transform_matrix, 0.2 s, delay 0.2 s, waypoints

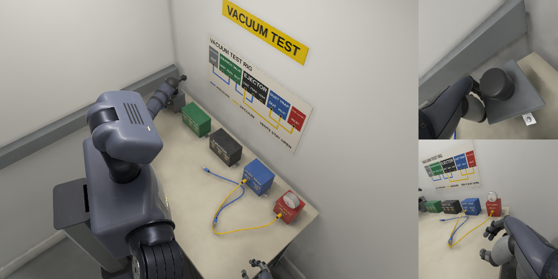R 348 -232 133, -18 72 -67, 93 35 13, 26, tips 15 26 125, 24 67 125, 6 68 125, -10 40 66, -21 39 60. L 277 734 61, 4 -12 -99, 48 -87 13, 6, tips 13 -36 124, 25 -57 127, 5 -56 125, -10 -41 61, -21 -40 56. Base. Camera 116 -436 1246, 21 57 -79, 94 -33 1
right matrix: -0.328 0.928 -0.179 0.348 0.595 0.350 0.723 -0.232 0.734 0.131 -0.667 0.133; gripper: 0.026; thumb: 0.015 0.026 0.125; index: 0.024 0.067 0.125; middle: 0.006 0.068 0.125; ring: -0.010 0.040 0.066; little: -0.021 0.039 0.060
left matrix: 0.877 0.478 0.043 0.277 0.479 -0.869 -0.124 0.734 -0.022 0.130 -0.991 0.061; gripper: 0.006; thumb: 0.013 -0.036 0.124; index: 0.025 -0.057 0.127; middle: 0.005 -0.056 0.125; ring: -0.010 -0.041 0.061; little: -0.021 -0.040 0.056
base: 0.000 0.000 0.000

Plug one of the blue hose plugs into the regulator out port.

right matrix: -0.326 0.928 -0.181 0.350 0.596 0.350 0.723 -0.232 0.734 0.128 -0.667 0.133; thumb: 0.015 0.026 0.124; index: 0.024 0.066 0.124; middle: 0.006 0.067 0.124; little: -0.021 0.040 0.060
left matrix: 0.880 0.473 0.053 0.289 0.475 -0.871 -0.124 0.735 -0.012 0.134 -0.991 0.060; gripper: 0.000; thumb: 0.016 -0.044 0.122; index: 0.023 -0.049 0.124; middle: 0.006 -0.053 0.124; ring: -0.010 -0.041 0.060
